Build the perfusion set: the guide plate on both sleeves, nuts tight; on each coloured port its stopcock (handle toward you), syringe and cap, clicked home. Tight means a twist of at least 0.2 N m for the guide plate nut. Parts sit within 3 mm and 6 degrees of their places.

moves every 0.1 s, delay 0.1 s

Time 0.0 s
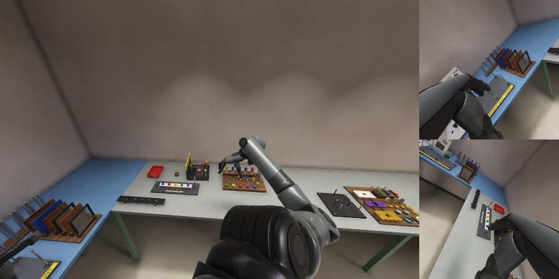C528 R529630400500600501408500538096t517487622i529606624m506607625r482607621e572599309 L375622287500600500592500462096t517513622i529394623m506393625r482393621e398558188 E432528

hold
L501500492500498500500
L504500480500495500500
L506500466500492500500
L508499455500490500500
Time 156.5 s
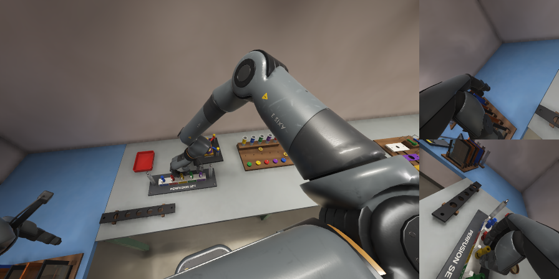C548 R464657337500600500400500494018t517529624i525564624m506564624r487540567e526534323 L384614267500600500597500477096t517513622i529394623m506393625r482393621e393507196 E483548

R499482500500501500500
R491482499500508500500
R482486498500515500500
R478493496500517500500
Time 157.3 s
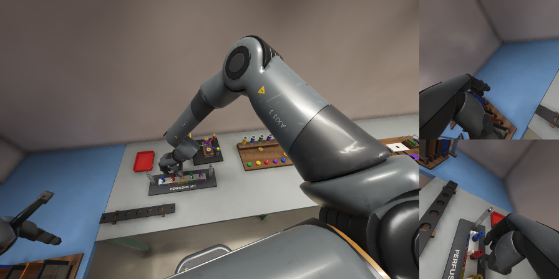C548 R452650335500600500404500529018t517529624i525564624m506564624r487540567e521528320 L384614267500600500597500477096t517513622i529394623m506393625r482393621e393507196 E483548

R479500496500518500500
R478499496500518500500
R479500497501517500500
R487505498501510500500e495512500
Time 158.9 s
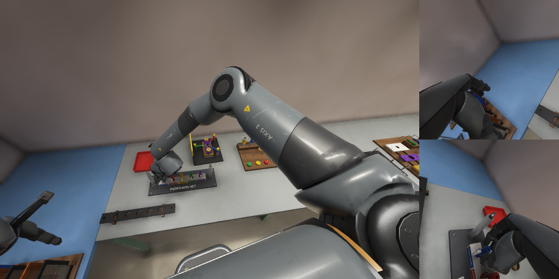C548 R440657333500600500419500558013t517532624i525562625m506562624r487540567e514540319 L384614267500600500597500477096t517513622i529394623m506393625r482393621e392508196 E483548

Rt500506500i500495500m500496500
Rt500505500i500495500m500496500
Ri500501500m500496500
Rt500500499i500501499m500495500
R500500500t501508497i500494498m500498499
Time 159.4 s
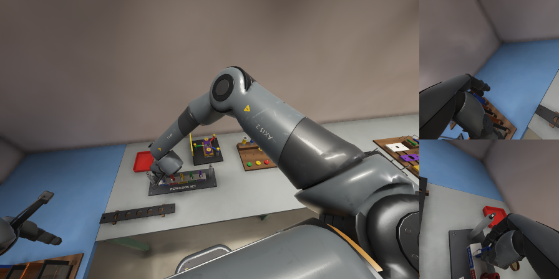C548 R440657333500600500419500558006t516536624i525560625m506558625r487540567e514540319 L384614267500600500597500477096t517513622i529394623m506393625r482393621e392508196 E483548

R500500500500498500500t502519493i499487496m500494496r500500498
R500500500500495500500t503525490i499485496m500492495r500500497
R500499500500494500500r500500497
R500499500500494500500t504521491i499486495m500492496r500500497
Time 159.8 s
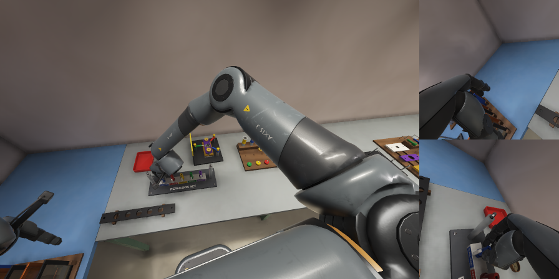C548 R440658333500600500417500556001t516539623i525559625m506556624r487540565e514540319 L384614267500600500597500477096t517513622i529394623m506393625r482393621e392508196 E483548

R500499500500494500500t504520492i499485494r500500497
R500499501500494500500r500500497e501499500
R500499501500496500500r500500497
Rr500500497
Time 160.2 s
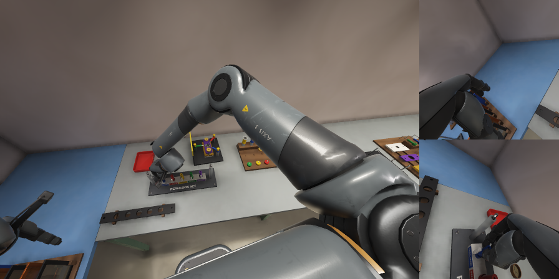C548 R440657333500600500412500548001t516540623i525559625m506555623r487540561e514539319 L384614267500600500597500477096t517513622i529394623m506393625r482393621e393507196 E483548

hold
hold
R501500499500496500500i499485494r500501499
R501500499500493500500e497497498
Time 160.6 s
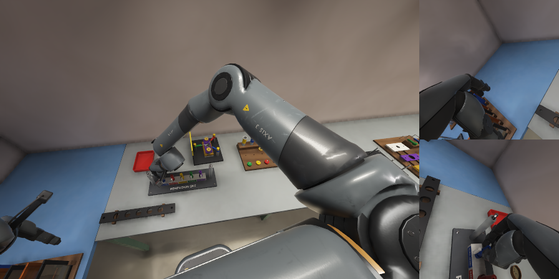C548 R440657333500600500411500546000t517540623i525560625m506555623r487540558e514538318 L384614267500600500597500477096t517513622i529394623m506393625r482393621e393507196 E483548

R500499500500491500500
R500499500500491500500m500494497r500501499
hold
R500499500
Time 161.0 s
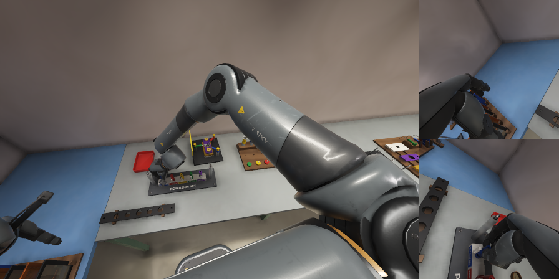C548 R440657332500600500406500535000t517540623i525560625m506554623r487541557e510537316 L384614267500600500597500477096t517513622i529394623m506393625r482393621e393507196 E483548

hold
hold
hold
Re506502504
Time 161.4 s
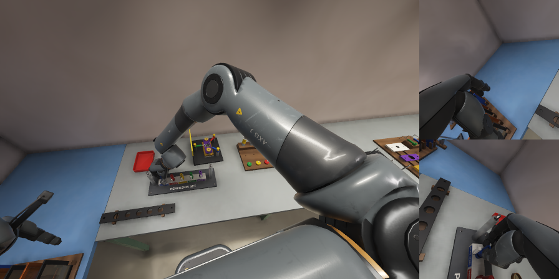C548 R440657332500600500406500535000t517540623i525560625m506554623r487542557e510537316 L384614267500600500597500477096t517513622i529394623m506393625r482393621e393507196 E483548

Re510505507
Re512507508
R501500499e517509510
R501500499499499500500e524516513
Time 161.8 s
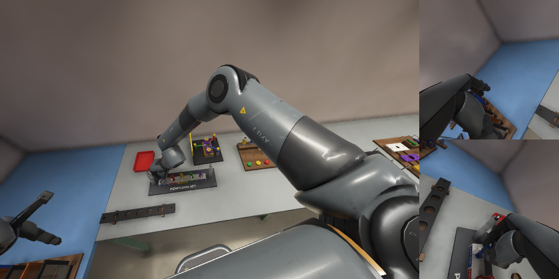C548 R440657333500600500406500535000t517540623i525560625m506554623r487542557e515540319 L384614267500600500597500477096t517513622i529394623m506393625r482393621e393507196 E483548

R501500498e529521515
Rt502521491i499483493r500501500e530524514
R501501498t502517494i499486495m500495498e528528510
Rt501507497i500494498m500498499e521519506
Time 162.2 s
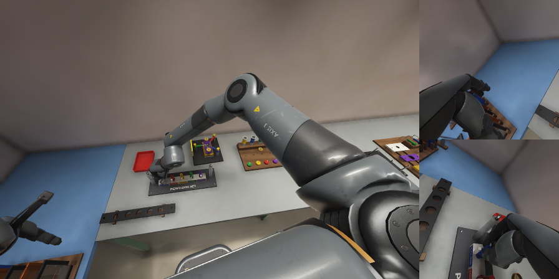C548 R440657333500600500406500534000t517540623i525560625m506554623r486542557e528549325 L384614267500600500597500477096t517513622i529394623m506393625r482393621e393507195 E483548

Rt501500500i500501500m500501500r500499500
R500500499t500499500i500501500
Rt500499500i500501500m500502500
Rt500498500i500502500m500502500
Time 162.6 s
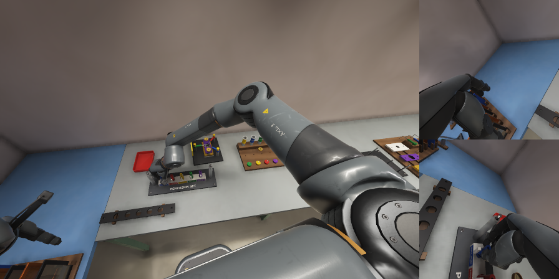C548 R440657333500600500406500534004t517538623i525562625m506556623r487542557e530551325 L384614267500600500597500477096t517513622i529394623m506393625r482393621e393507196 E483548

Rt500495499i500504499m500505500
R500493499t500491500i501507499m500511501r500499505
R499483500i501506499m500512501r500498506
R499472501i500502500m500509501r500498506
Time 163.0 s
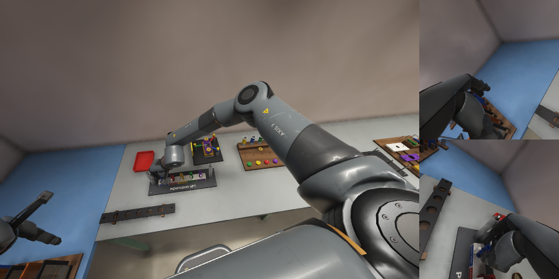C548 R440655332500600500406500534017t517532623i525567624m506564624r487541560e530549326 L384614267500600500597500477096t517513622i529394623m506393625r482393621e393507196 E483548

R500464500t500497500i500498500m500501501r500500505
R500460500m500497500r500501504
R500460500i500498500m500497500
R500467500
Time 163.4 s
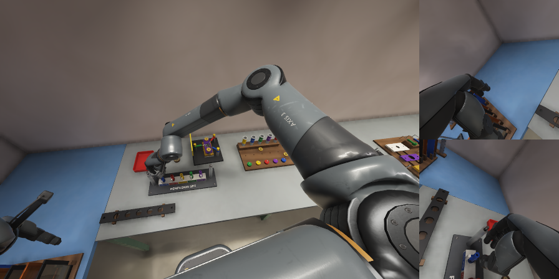C548 R440639333500600500406500534022t517528623i525567624m506567624r487540566e535538326 L384614267500600500597500477096t517513622i529394623m506393625r482393621e393507196 E483548

R500476500
R500487501
R500495500
hold
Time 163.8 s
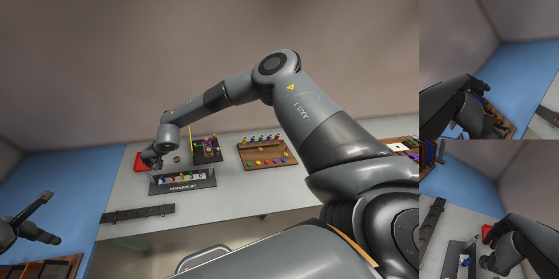C548 R440631333500600500406500534022t517528623i525566624m506566624r487541566e537535326 L384614267500600500597500477096t517513622i529394623m506393625r482393621e393507196 E483548

hold
hold
hold
R500488501
R500475501
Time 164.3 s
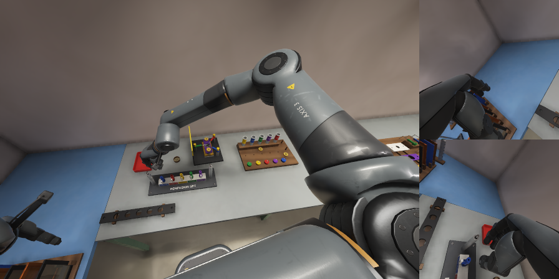C548 R440629332500600500406500534022t517528623i525566624m506566624r487541566e538534326 L384614267500600500597500477096t517513622i529394623m506393625r482393621e393507196 E483548

R500465500
R500462499
R500466500
R500476500e505487497
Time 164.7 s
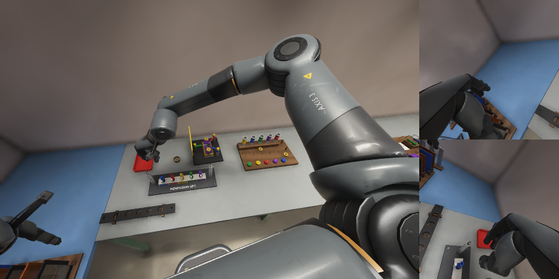C548 R440614333500600500406500534022t517528623i525566624m506566624r487541566e543527325 L384614267500600500597500477096t517513622i529394623m506393625r482393621e393507196 E483548

R500488500e502493498
Re501499500
R500500500
hold
